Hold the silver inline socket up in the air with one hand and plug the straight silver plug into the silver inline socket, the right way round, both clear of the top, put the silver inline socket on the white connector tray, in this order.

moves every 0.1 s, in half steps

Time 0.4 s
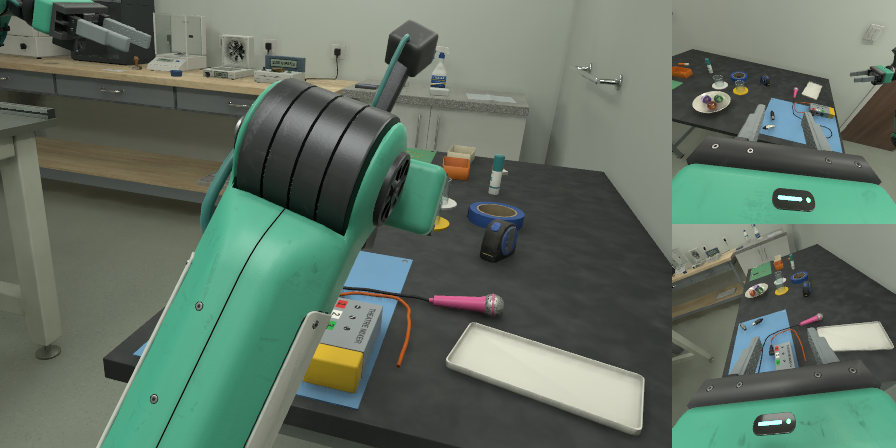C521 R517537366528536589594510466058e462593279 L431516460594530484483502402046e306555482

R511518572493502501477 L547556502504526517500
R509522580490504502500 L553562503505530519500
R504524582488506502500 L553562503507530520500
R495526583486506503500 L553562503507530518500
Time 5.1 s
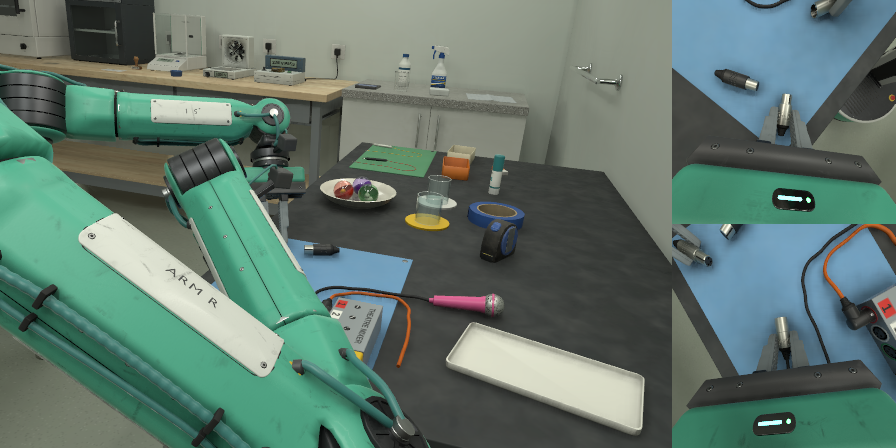C521 R485592415528589536579500439018e507571315 L482593461513586450403500475019e388539455

hold
hold
R496488498503492499500 L494486498498498499500
R496478500506482496500 L494476498494494498500
R496470500509472495500 L491464496493492497500
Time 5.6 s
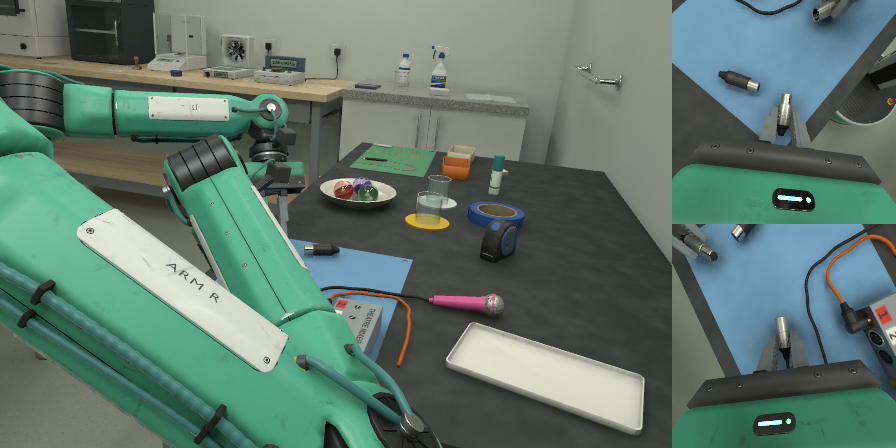C521 R484590415526588541584500446018e508569313 L482590461515585449404500473019e386539457

R497466501509468495500 L489458491491492496500
R497464503510466496500 L487456490489492495500
R498464506510464496500 L485458489488492497500
R498464506512464497500 L482460486488490497500
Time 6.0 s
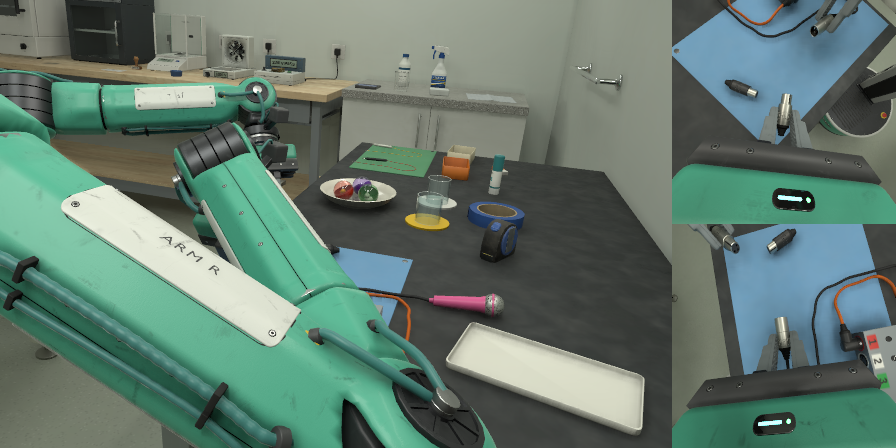C521 R484582416517583552595500470018e512559306 L480582459520580444406500467019e380541462

R496464505512464498500 L480462485489490495500
R492466503512464498500 L478462484489492495500
R493464501512464498500 L478462484489492495500
R492466503511466500500 L478464480489492495500
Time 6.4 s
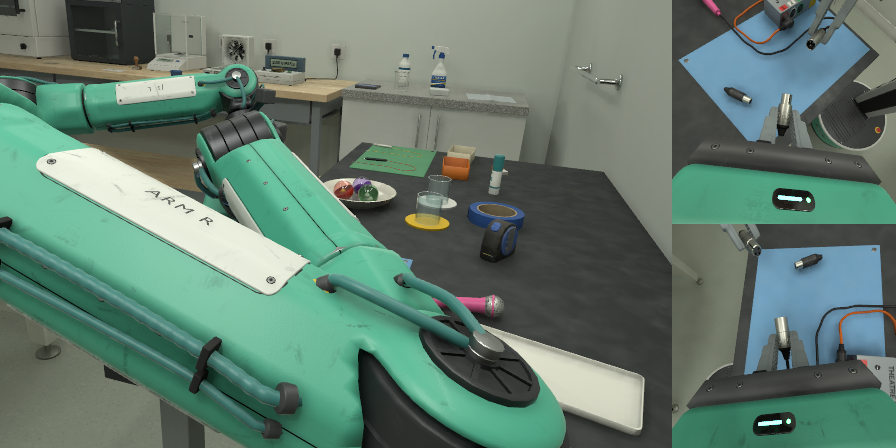C521 R483575417503578562600500496018e515546298 L476574455526575440408500460019e372544468

R493466506511466500500 L476466479489492495500
R492466508511464500500 L476468479489492495500
R493464510512464503500 L476468479489490495500e470526509
R493466512512466503500 L475470476489490495500
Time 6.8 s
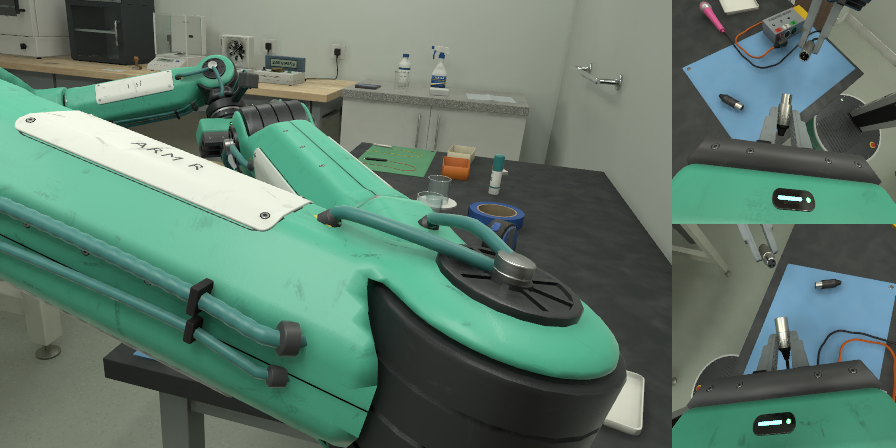C521 R482568419485573566598500522018e516535293 L471568451533569436411500454019e364549471

R490468513512466503500 L476470475490492493500
R488470517511464505500 L479472474490492493500
R488474519511466505500 L481474472490492493500
R487482516509472504500 L488480473492494494500
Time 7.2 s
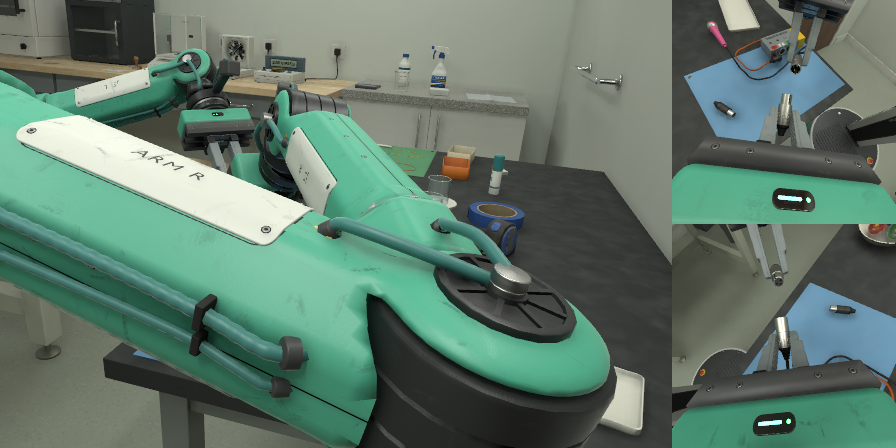C521 R480563422466567566589500545018e516536295 L467562445540563434414500449019e357554473

R488488512506480502500 L492488477493496497500
R490492509504486502500 L495492485
L499496493498498499500
R496498500
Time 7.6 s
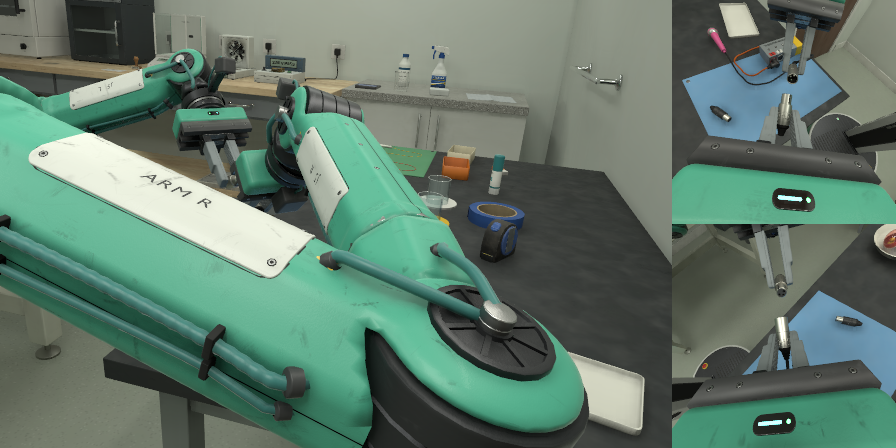C521 R479562424460565564585500553018e516542298 L467561443542561433415500447019e356556473

hold
L496498498
hold
R498498499500498500500 L498498499501500498500
R496498500495498507500 L498496499509502495500
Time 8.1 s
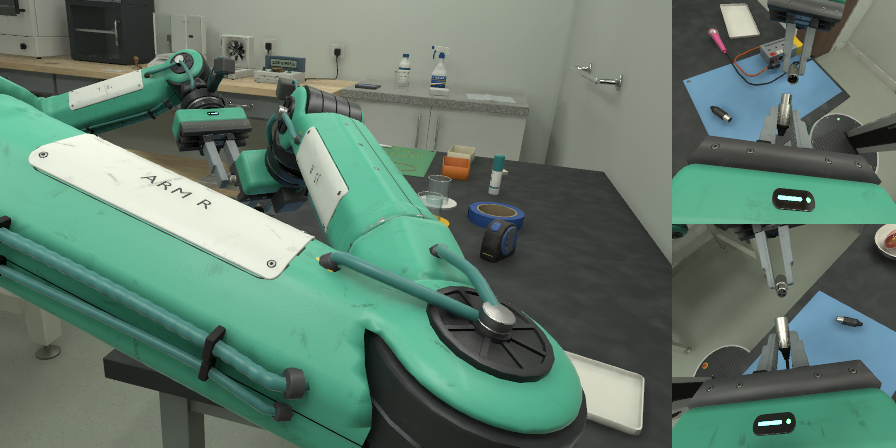C521 R479562424459565564585501553018e516542299 L467561443543561433415501447019e355556473

R496496500490500513500 L500496500517504492500
R495496502483502519500 L503494499524506489500
R495494502479502524500 L503492499530506487500
R492494503478500526500 L503492499532506485500
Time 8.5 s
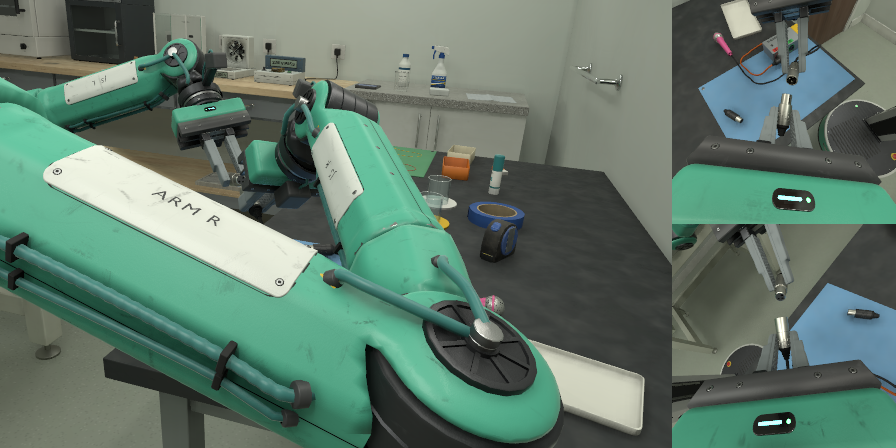C521 R478561425449566556583521551018e517546303 L468560443546569444414518452019e355553474

R493494501478500526500 L502492501532506485500
R493496501478500526500 L503492499532508485500
R493494501478500526500 L503490497533508484500
R495494502478502526500 L502490496533508484500
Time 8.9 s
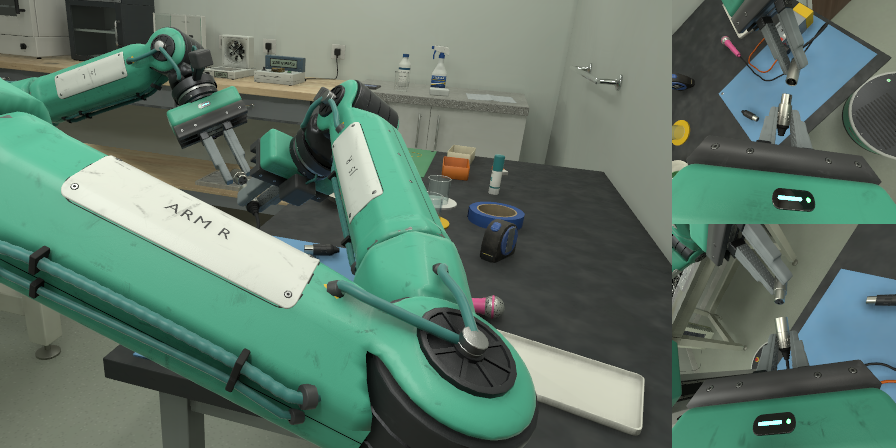C521 R477560425437563545577544546018e517551310 L470559443551575459415538464019e354549476

R494494504478502527500 L501490498533506484500
R492492503478500526500 L501490498532506485500
R492494503479500524500 L502492496531506487500
R495494502482500521500 L502492496526506489500
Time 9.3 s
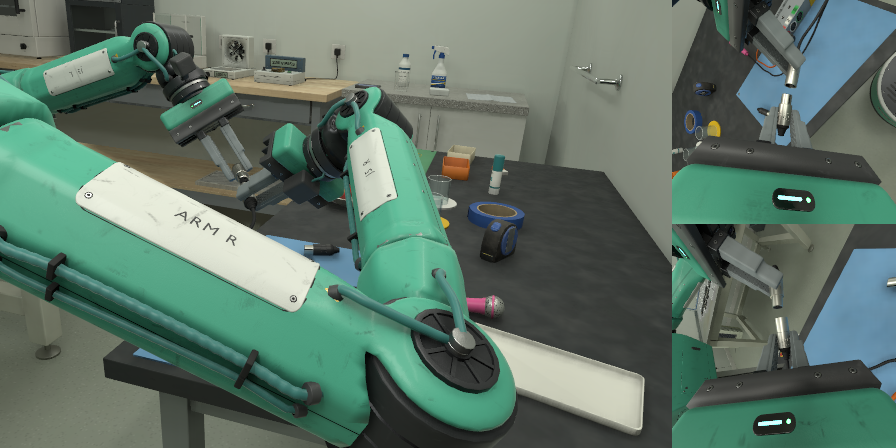C521 R476559426426556536567565537018e517554316 L470558442557578474418553479019e353545478

R496494500487500516500 L500494496519504491500
R496496498492500509500 L499494497511502494500
R496498500 L498496499506502496500
R497498501499500502500
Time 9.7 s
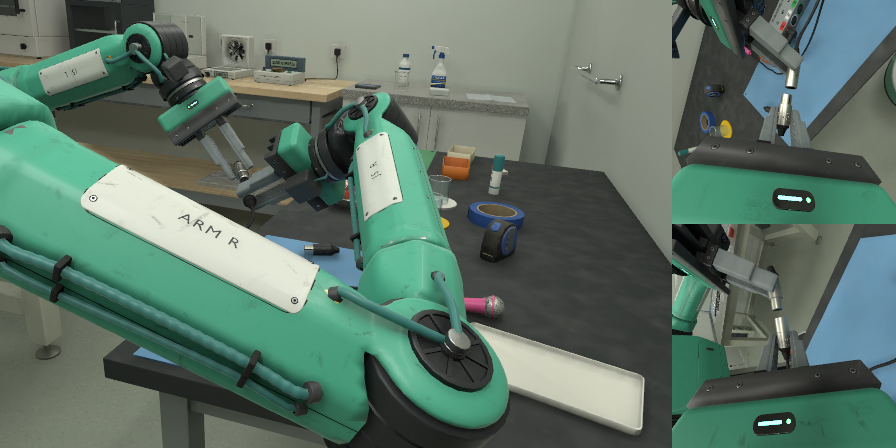C521 R476559426422553533562571534018e516556318 L471557442560577479420558485019e353544479

R498498499
hold
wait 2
R496494505499500502500
R496490509
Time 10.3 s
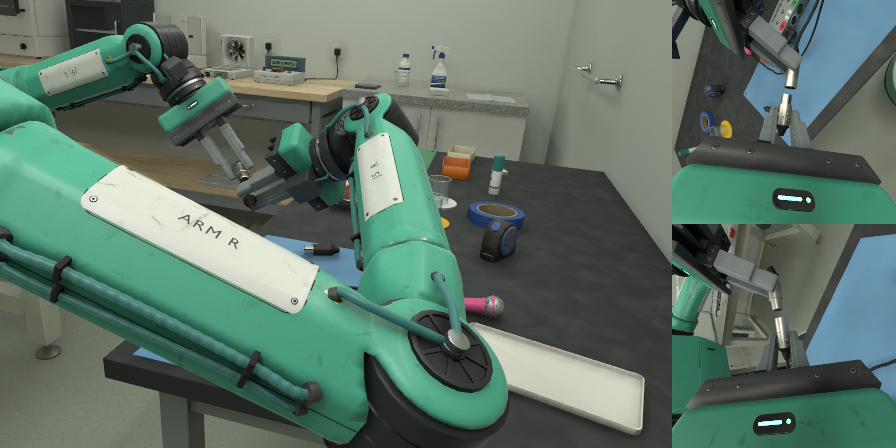C521 R476559427421552533562571533018e516556319 L471557442560577479420558485019e353544479

R496490509499500502500
R496492509499500502500
R494494508
R494496508
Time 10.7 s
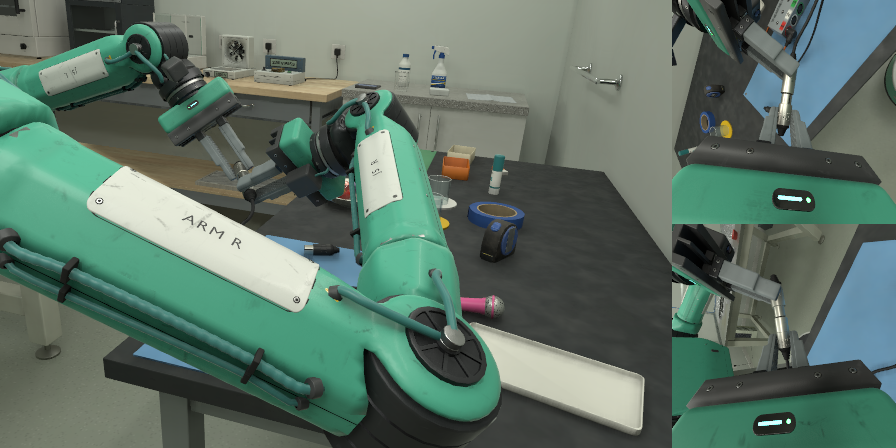C521 R476557429421551533560572533018e516557322 L471557442560577479420558485019e353544479

R494496508499500502500
R494496508498500504500
R495496507501500498500
R496496505503502493500
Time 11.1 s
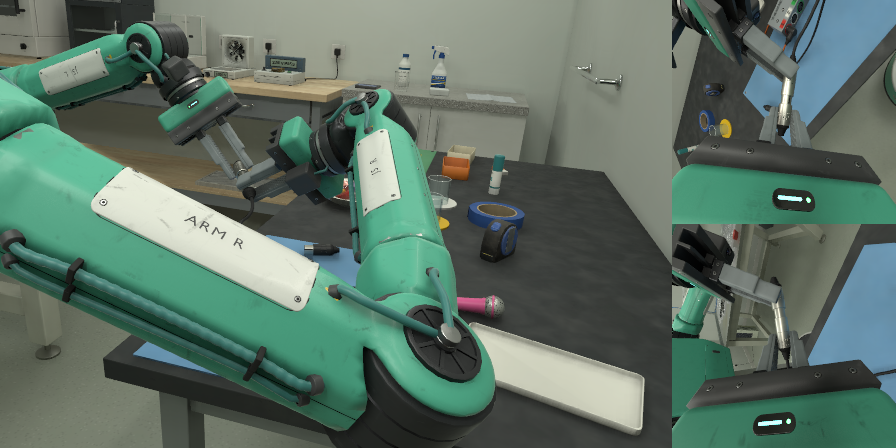C521 R475557430420551532560573533018e516558324 L471557443560577479420558484019e353543479

R494496504504504491500
R494496504504504491500
R497498503503502493500
R497498503
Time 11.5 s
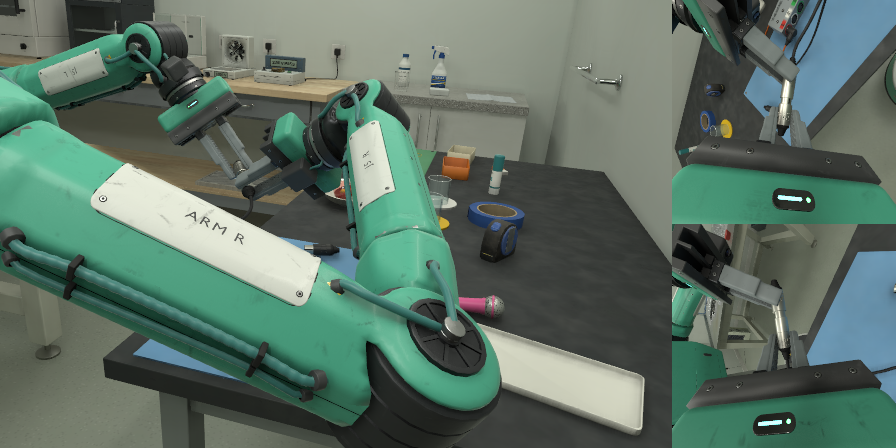C521 R475557431425556535565568533018e517556323 L471557443560577479420558485019e353544479

hold
hold
R493496506
R493494512499500502500
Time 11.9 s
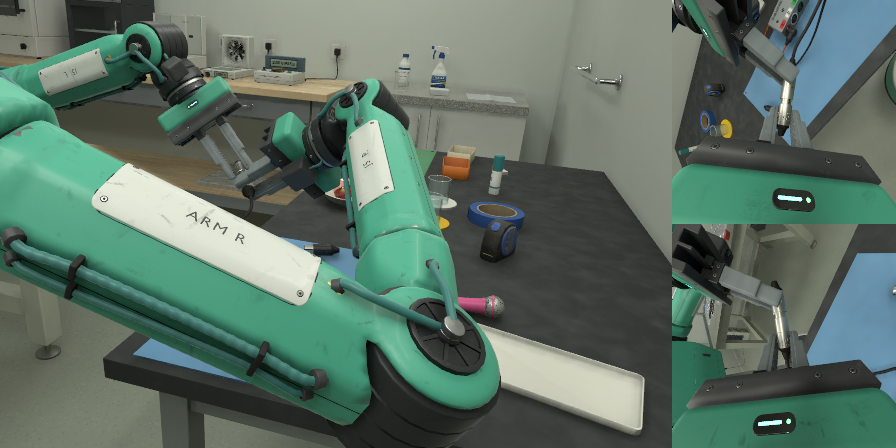C521 R475557431425556534566568533018e517556324 L471557443560577480420558485019e353543479

R491494516
R490494518
R488494517
R488494517
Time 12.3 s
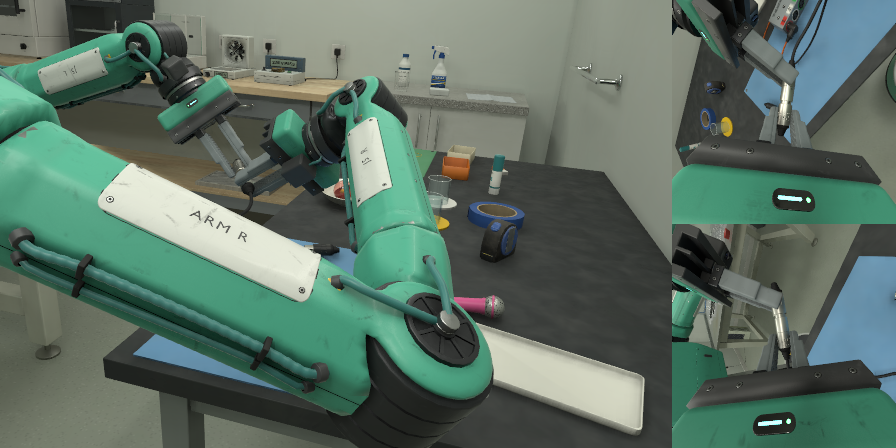C521 R474557433424556533565568533018e517557327 L470557444560577481420558484019e352543479

hold
R492496509
R496498500
R498498490
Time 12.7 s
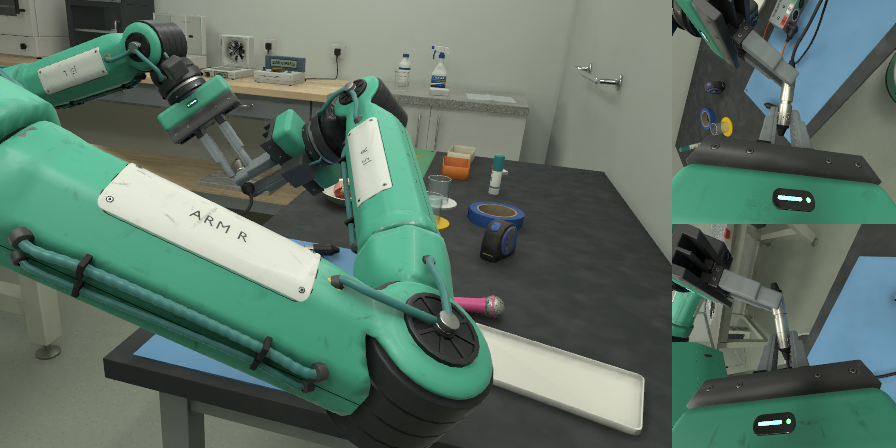C521 R475557433424556533565568533018e517557327 L470557444560577480420558484019e352543479

R499500487
R498500488
hold
hold
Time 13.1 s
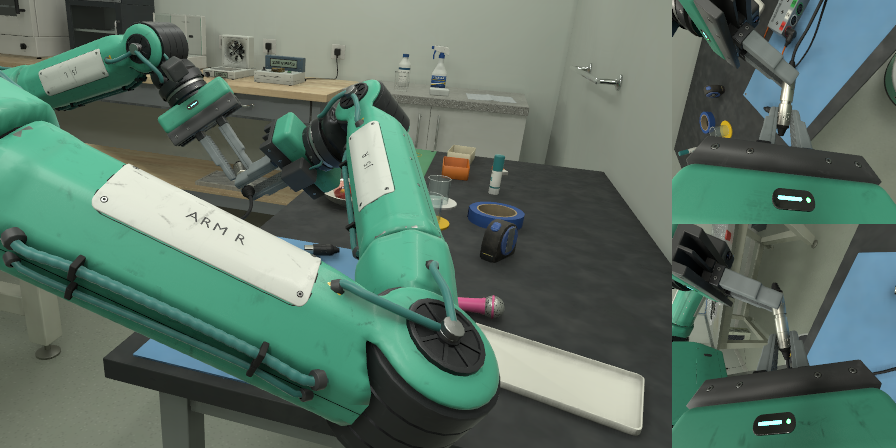C521 R475557431424555534565568533018e517557324 L471557442560577479420558485019e353544479

hold
R499500491
R503500484
R503500482
R503502482
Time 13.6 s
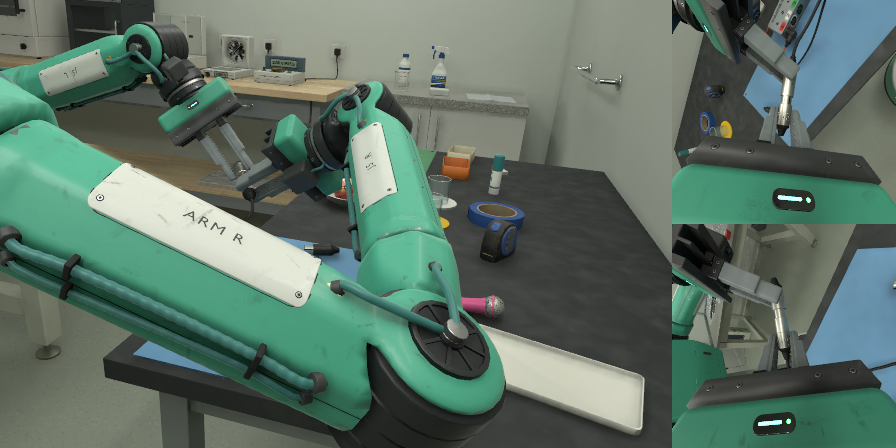C521 R476557429424555534565568533018e517556321 L471557442560577479420558485019e353544479

R500500489
R498498495
R496498500
R496496505
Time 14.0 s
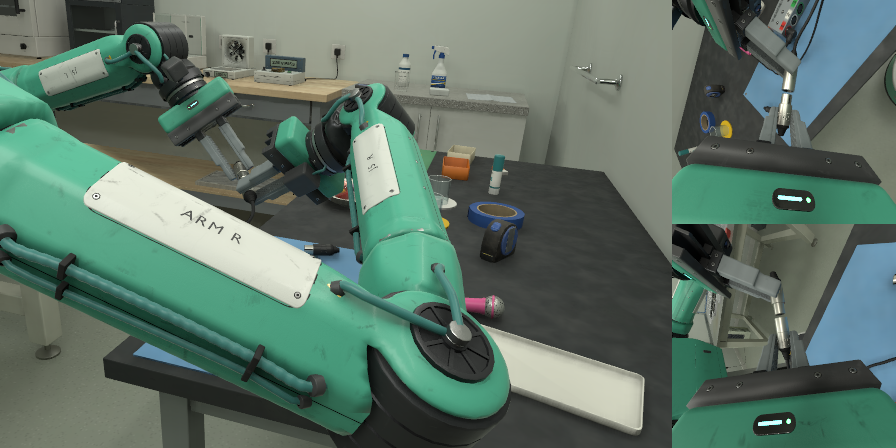C521 R476558428424555534565568533018e517555320 L471557442560577479420558485019e353544479

R494496508
R494496508
R494496508
R494496508
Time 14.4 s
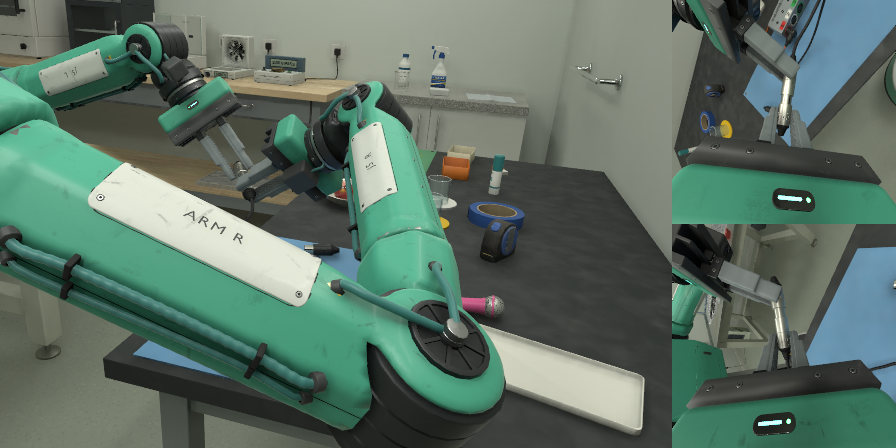C521 R475557430424556534565568533018e517556322 L471557442560577479420558485019e353544479

R494496508
R495496507
hold
hold
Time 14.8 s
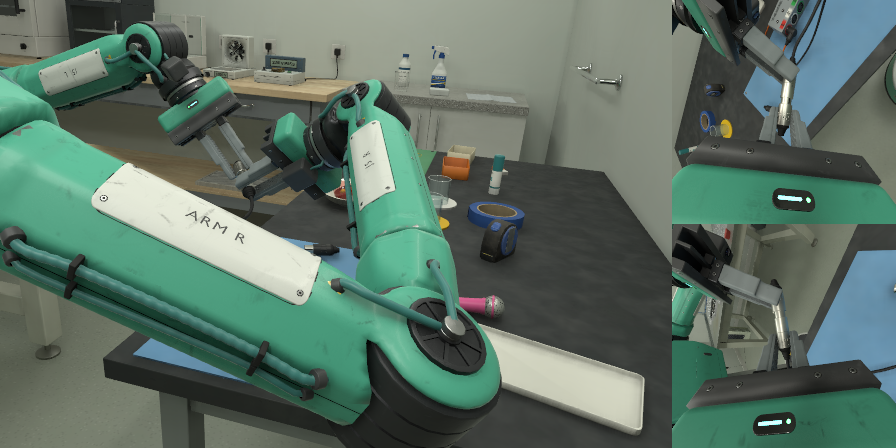C521 R475557431424556534565568533018e517556324 L471557443560577479420558485019e353544479

hold
R493496510
R490494518
R488494523
R488492523
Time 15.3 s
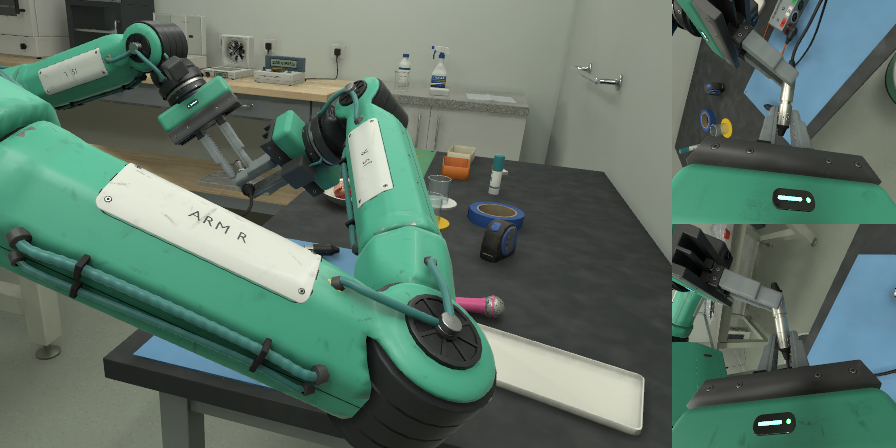C521 R474557433424556533565568533018e517557327 L470557444560577480420558484019e352543479

R489492521
R489494521
hold
R489494515504504502500 L504502476498504499500
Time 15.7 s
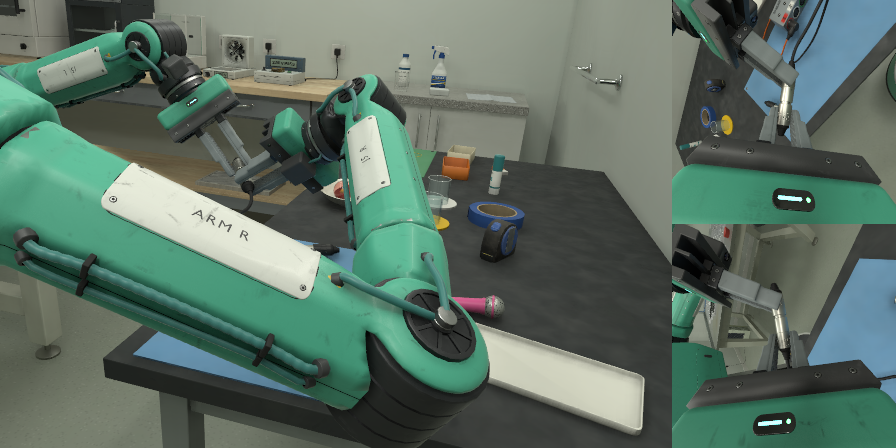C521 R474556435424556532565568534018e517558329 L470557445560578481420558484019e352543479

hold
hold
R488494519
R486494522
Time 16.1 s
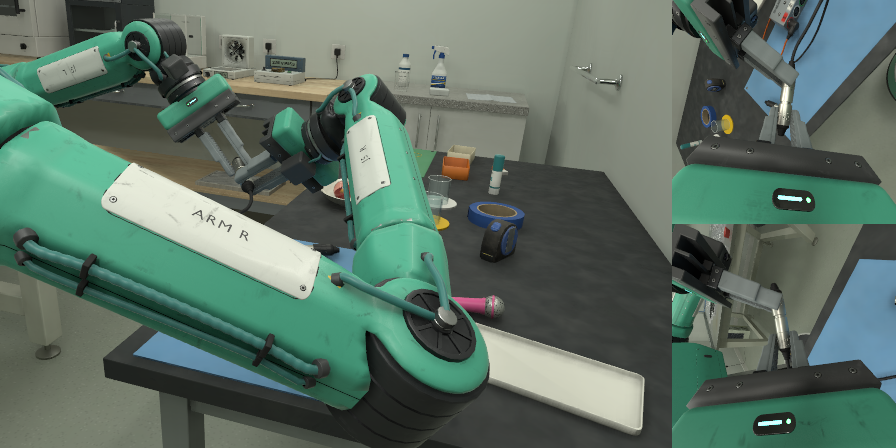C521 R474556435424556532565568534018e516558330 L470557445560578482420558484019e352543479

hold
hold
hold
R495496496
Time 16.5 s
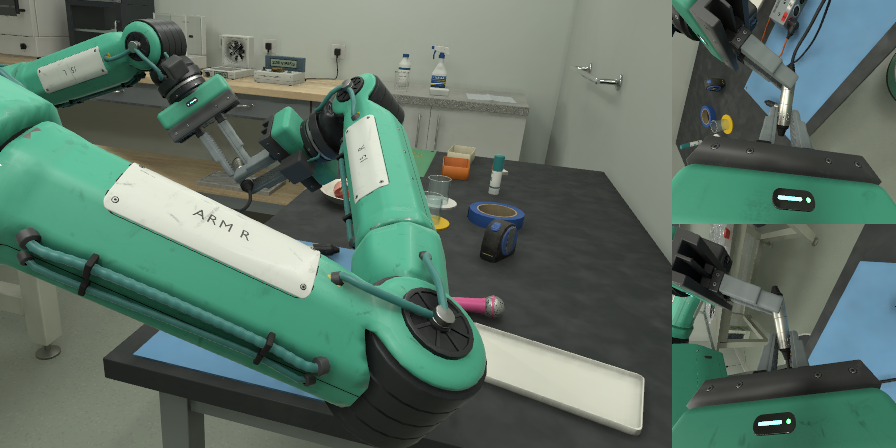C521 R474556436424556532565568534018e516558330 L470557445560578482420558484019e352543479

R502500481
R503502477
R502502481
R500500489
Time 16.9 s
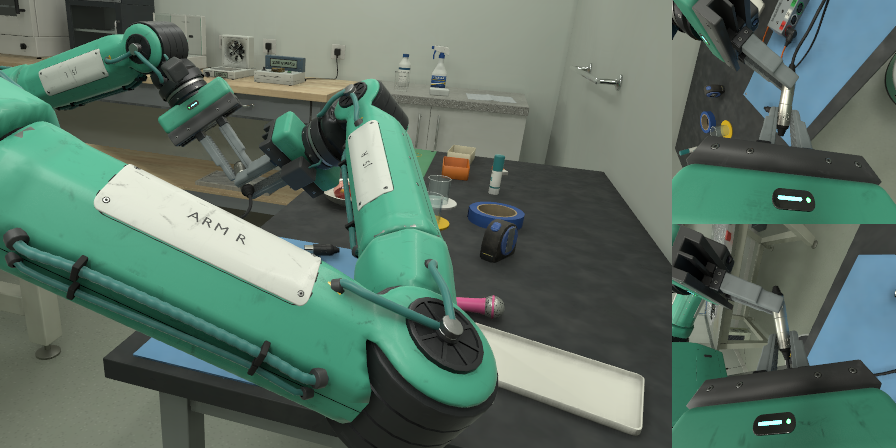C521 R475557432424555535565568533018e517557325 L471557441560577480420558485019e353543479

hold
hold
L496498498500500500500
hold
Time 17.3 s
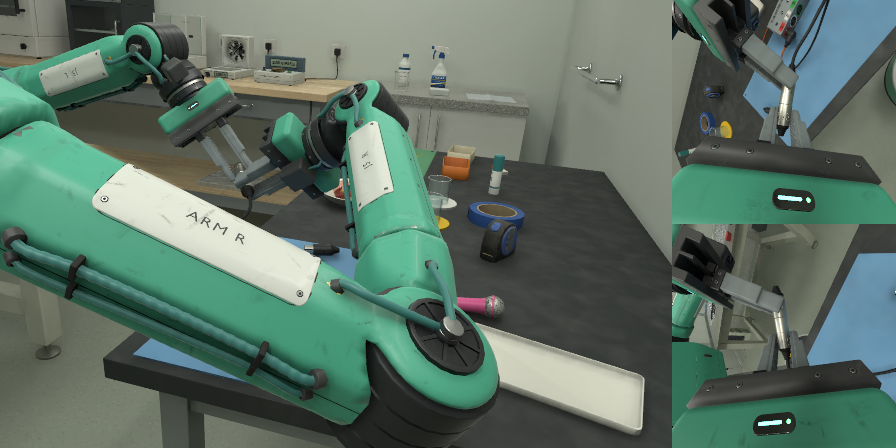C521 R475557431424555535565568533018e517557324 L471558441560577479420558485019e354544478

hold
hold
L496498498
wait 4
L497498501500500500532
hold
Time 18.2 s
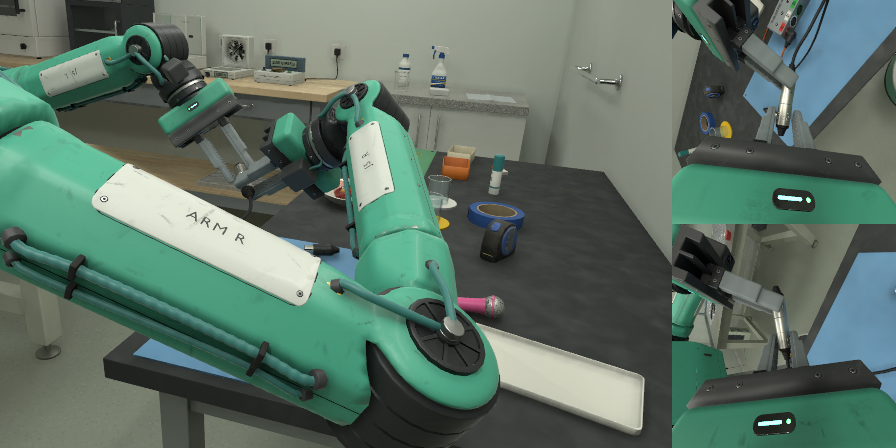C521 R475557431424555534565568534018e517557324 L471558441560577479420558485036e354544478

hold
hold
L488488503
L476474511
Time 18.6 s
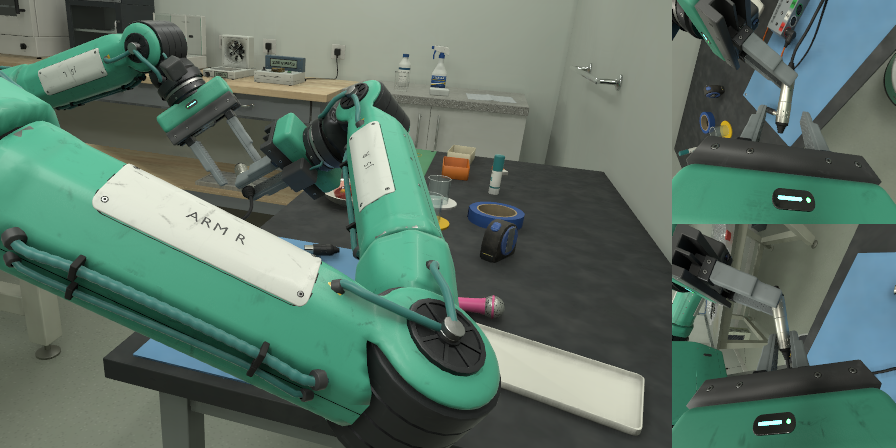C521 R475557431424555534565568534018e517557324 L470556442560577479420558485051e353543479

R503498493501504498500 L459462520
R518498484501512494500 L444456524
R533498473501522492500 L433456526
R545500465500530489500 L428464530
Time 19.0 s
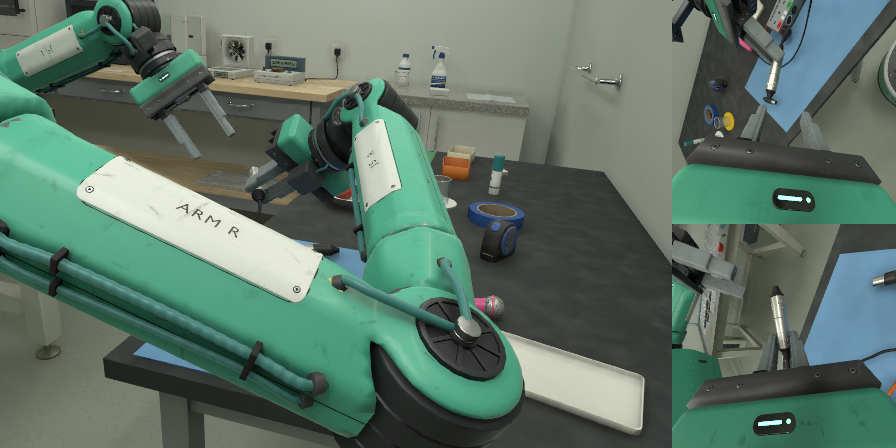C521 R480557427431558543571565526018e517553316 L458548447560577479420558485051e344540483

R551502463499534487500 L436470527
R555502463499536487500 L449476522
R557502463497536486500 L469484513
R558502461497536486500 L485492505
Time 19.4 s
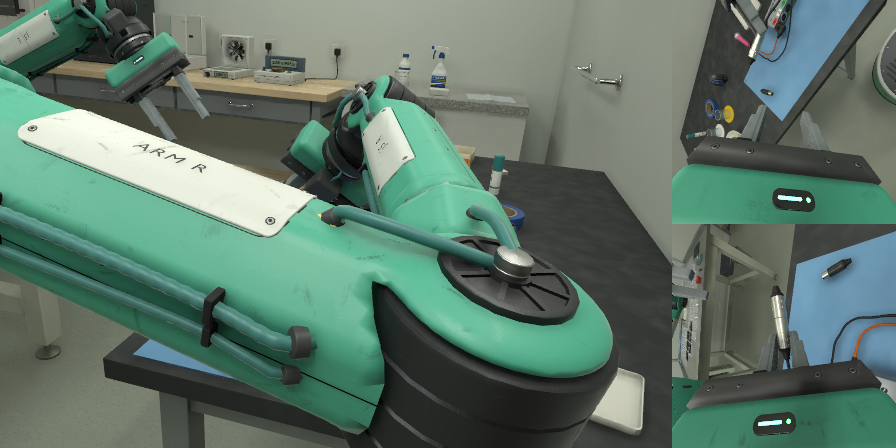C521 R492558420451565558582558504018e517535297 L449544451560577479420558485051e335538486

R555502463495534485500
R555504463495534485500
R555504463495534487500
R555504463494536489500
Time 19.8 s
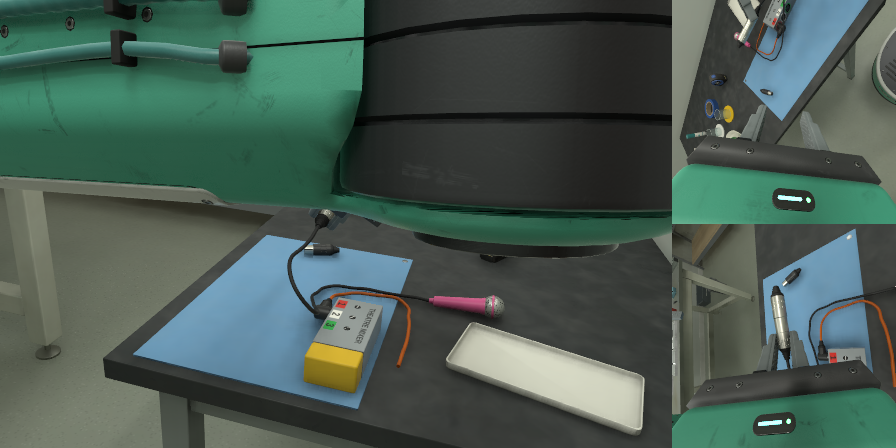C521 R505559412474571565585549481018e514502287 L449544451560577479420558485051e334538486

R557504463492536488500
R557506463492536488500
R557508463492534488500
R557510463489536489500
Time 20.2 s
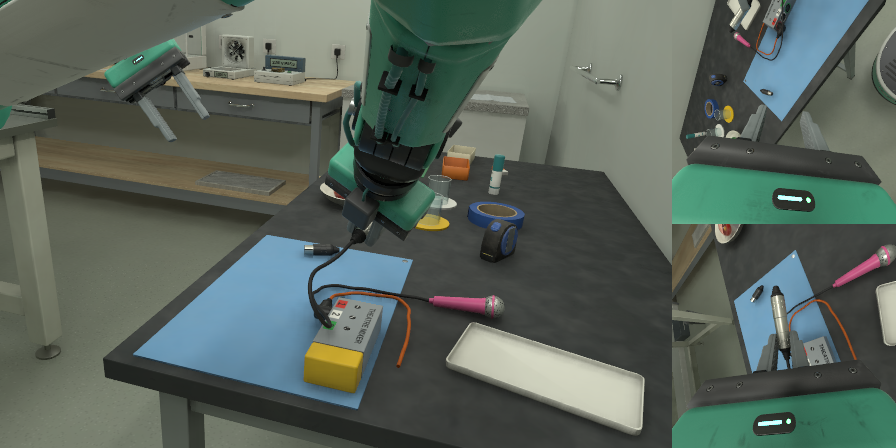C521 R517561405497576565580540456018e507480287 L449544451560577479420558485051e334538486

R556510465489536489500e473396554
R556510465489536491500e468384584
R551508467489532491500e463380613
R542506472490526493500e455384642
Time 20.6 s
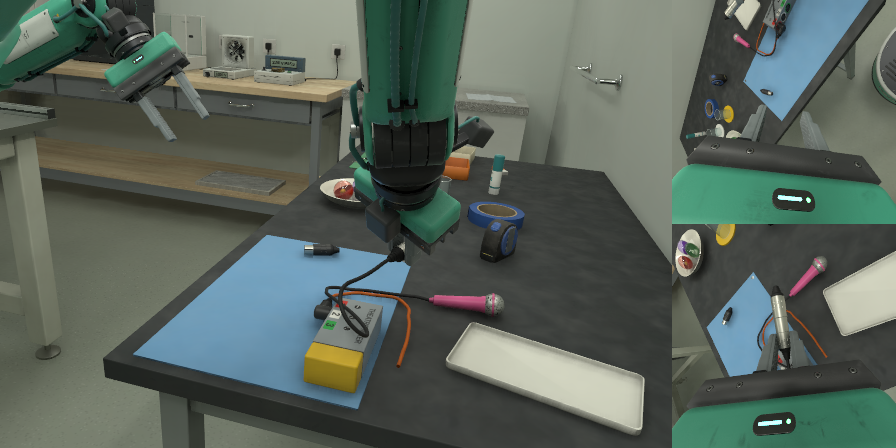C521 R529564399517580557569531435018e500456303 L449544451560577479420558485051e334538486

R534508477491524496500e450400670
R535506478492524494500e456432655
R532508481493520495500e477470601
R535508478493522495500e496494550
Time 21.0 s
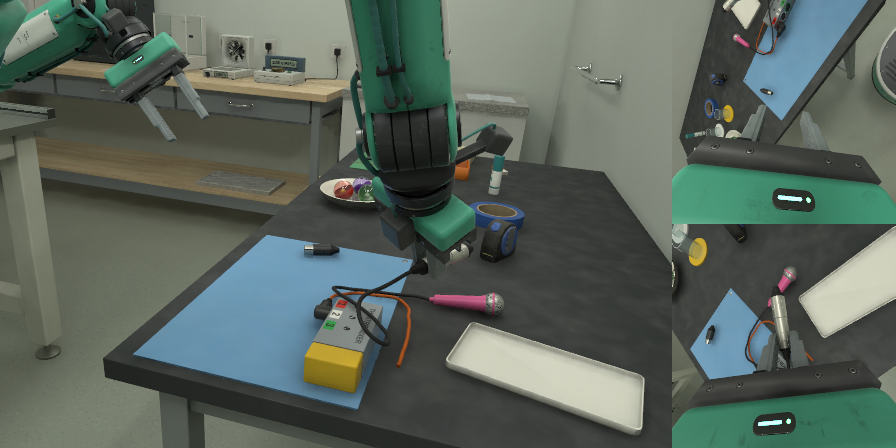C521 R537567395528583549558526423018e492441331 L449544452560577479420558485051e334538486

R534508477493522495500e504504526
R530508480491520496500e506506522
R527510483491518496500e508508523
R527510483493518497500e508510523
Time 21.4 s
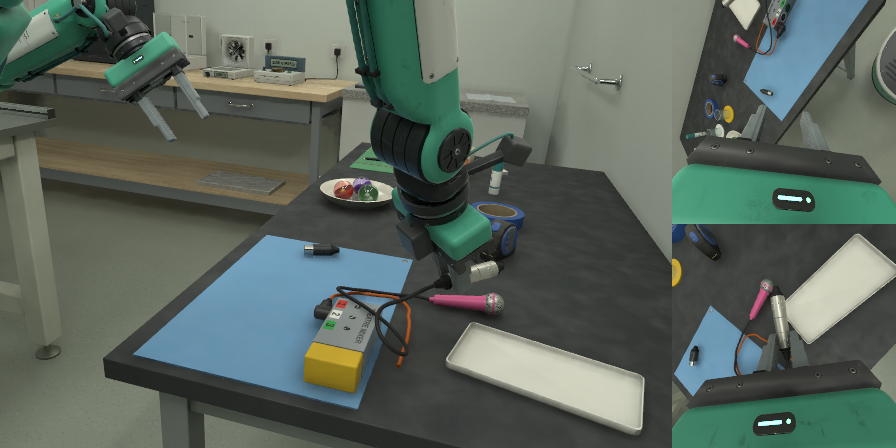C521 R543569391536585539547520414018e493442335 L449544451560577479420558485051e334538486

R528510481493520497500e508510521
R528512479492522499500e511512524
R529516478492522499500e514516528
R531520478490524498500e515518530
